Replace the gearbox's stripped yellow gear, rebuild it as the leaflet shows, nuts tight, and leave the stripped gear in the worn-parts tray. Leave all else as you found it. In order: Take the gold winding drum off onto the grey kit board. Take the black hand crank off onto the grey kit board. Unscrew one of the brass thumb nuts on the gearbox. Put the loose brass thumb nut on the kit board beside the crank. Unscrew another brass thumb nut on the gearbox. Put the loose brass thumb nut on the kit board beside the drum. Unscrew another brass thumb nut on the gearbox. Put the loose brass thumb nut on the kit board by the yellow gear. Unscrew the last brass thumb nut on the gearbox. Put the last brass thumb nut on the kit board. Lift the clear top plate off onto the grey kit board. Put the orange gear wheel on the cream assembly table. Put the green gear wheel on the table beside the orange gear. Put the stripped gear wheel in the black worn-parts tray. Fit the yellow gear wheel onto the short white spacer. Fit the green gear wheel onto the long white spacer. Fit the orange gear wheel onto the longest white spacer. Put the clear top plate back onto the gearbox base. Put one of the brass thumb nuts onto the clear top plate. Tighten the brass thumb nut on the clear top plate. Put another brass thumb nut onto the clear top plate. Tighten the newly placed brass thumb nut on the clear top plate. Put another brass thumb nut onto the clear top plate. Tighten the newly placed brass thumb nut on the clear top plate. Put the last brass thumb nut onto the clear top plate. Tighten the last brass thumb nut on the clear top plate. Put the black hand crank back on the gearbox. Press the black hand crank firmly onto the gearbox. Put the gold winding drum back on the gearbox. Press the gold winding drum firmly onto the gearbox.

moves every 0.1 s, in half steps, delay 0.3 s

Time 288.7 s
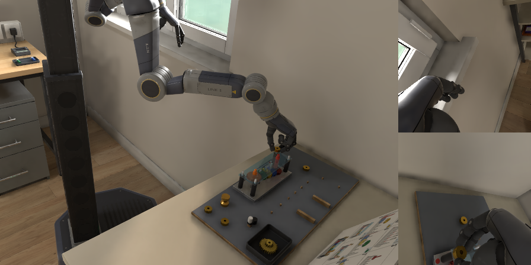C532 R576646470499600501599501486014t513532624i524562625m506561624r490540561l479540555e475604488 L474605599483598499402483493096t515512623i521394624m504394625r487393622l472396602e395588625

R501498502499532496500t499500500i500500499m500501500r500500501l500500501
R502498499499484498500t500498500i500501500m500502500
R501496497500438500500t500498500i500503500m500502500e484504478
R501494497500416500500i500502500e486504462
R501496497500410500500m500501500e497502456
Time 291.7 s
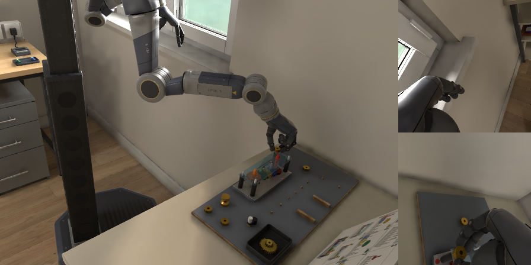C532 R576646470500600501599501489014t513531624i524561625m506560624r491540558l479540553e474604486 L474605599483598499402483493096t515512623i521394624m504394625r487393622l472396602e394588625

R501498502497538499500t500501500i500499500m500499500r501499501l500500501
R500500500500494500500t500498500i500501500m500501500
R500498500500448500500t501497500i500503500m500503500e484504480
R501496497500418500500e482504464
R499496498500410500500e496502459
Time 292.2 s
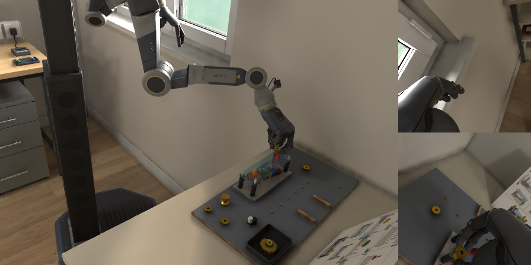C532 R576646470501600500576499435016t512530624i524561625m506561624r490540557l478541552e477604493 L474605599483598498402483493096t515512623i521394624m504394625r487393622l472396602e394588625

R500498500500410500500e509498456
R500500500500406500500e523492447
R497500499502400499500
R497500497502394499500t499501500
R497498499502392499500
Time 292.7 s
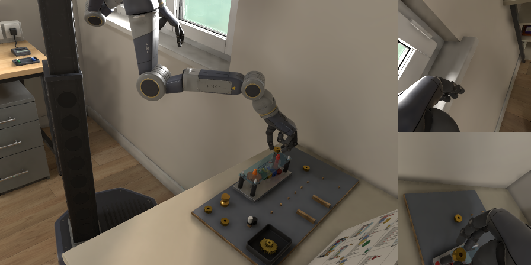C532 R576645470500600500600500507022t513527624i524564625m506564624r491540558l478541553e477603481 L474605599483598498402483492096t515512623i521394624m504394625r487393622l472396602e394588625

R495498498502416499500t502501500i500501500m500501500r499501508l501498507
R496500499502460499500t502505499i499499500m500499500r499501507l501498506
R496502501t503510498i499496499m500496499r499501503l500499503
Rt501502501i500499501m500498501r500500502l500500502
R498496501501526502500t501501500i500501500m500501500l500500501
